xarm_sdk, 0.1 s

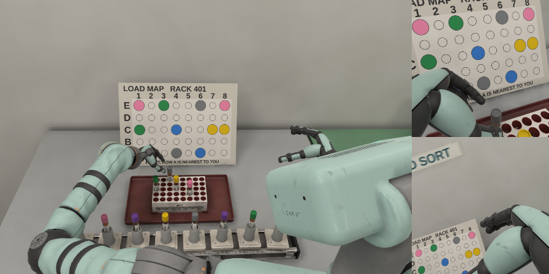R 411 46 392, 30 88 -37, 95 -26 16, 81, tips 13 -10 103, 18 89 104, 3 90 105. L 543 387 139, 19 -62 -76, -95 -31 1, 23, tips 12 -14 105, 13 -63 105, 5 -36 61. Camera -219 153 883, 78 10 -62, 17 -98 5
right.set_servo_cartesian([411.2, 45.8, 391.9, 156.5, -66.5, 96.6])
right.set_gripper_position(850)
right.move_thumb(12.6, -10.3, 103.3)
right.move_index(17.8, 89.0, 104.3)
right.move_middle(3.4, 89.6, 105.3)
left.set_servo_cartesian([542.9, 386.6, 138.9, 179.2, -40.6, -71.6])
left.set_gripper_position(239)
left.move_thumb(12.5, -14.5, 104.8)
left.move_index(12.9, -63.4, 105.3)
left.move_middle(5.2, -35.9, 60.6)

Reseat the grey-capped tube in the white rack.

right.set_servo_cartesian([412.1, 45.9, 391.6, 156.6, -66.5, 96.6])
left.set_servo_cartesian([561.2, 374.7, 127.8, 179.8, -40.9, -72.0])
left.set_gripper_position(240)
left.move_thumb(12.5, -14.6, 104.8)
left.move_index(12.8, -64.0, 105.0)
left.move_middle(5.2, -36.1, 62.2)
